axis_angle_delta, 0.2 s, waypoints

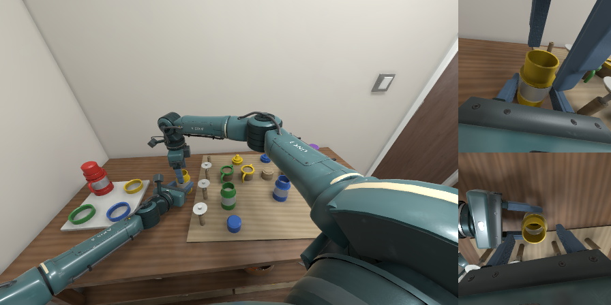R 592 -161 926, 0 -1 -100, 90 -44 0, 82. L 593 -157 865, 63 -72 -30, -76 -65 -2, 57. Base. Head -35 34. Camera 102 -50 1333, 68 -47 -56, -57 -82 0

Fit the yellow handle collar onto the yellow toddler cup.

right position: -0.9 -2.8 3.0; rotation: 0.00 0.00 1.00 5.0
left position: 0.0 0.0 0.0; gripper: 4.8
head: 0.1 0.0
